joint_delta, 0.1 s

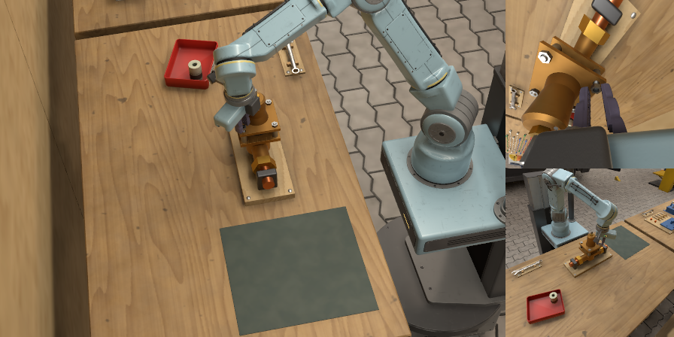R joints 36 30 52 91 -53 90 -141, 552 -25 162, -6 -5 -100, 70 71 -8, 16. Torso joints 427. Base. Camera 693 1209 1480, -8 -64 -77, -98 18 -5

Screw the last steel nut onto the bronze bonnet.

R490513486476483519485498 B500500500
